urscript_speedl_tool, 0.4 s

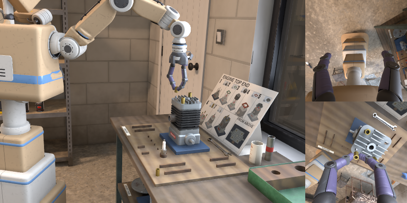R 111 271 1220, -1 100 1, 68 1 -74, 8, tips 0 -12 145, 0 12 146. L -533 316 1561, 0 100 0, 98 0 -18, 126, tips 0 75 146, 0 -74 147. Base. Camera 529, 1 27 96, 100 -4 0

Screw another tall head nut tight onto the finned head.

speedl(in_tool([-0.002, -0.002, 0.006, -0.01, 0.00, -0.02]), a=5) # right
rq_move(255) # right
set_thumb([0.000, 0.000, 0.000]) # right
set_index([0.000, 0.000, 0.000]) # right
speedl(in_tool([0.000, -0.002, 0.000, 0.00, 0.00, 0.00]), a=5) # left
rq_move(0) # left
set_thumb([0.000, 0.000, 0.000]) # left
set_index([0.000, 0.000, 0.000]) # left
set_base([0.000, 0.000, 0.000])
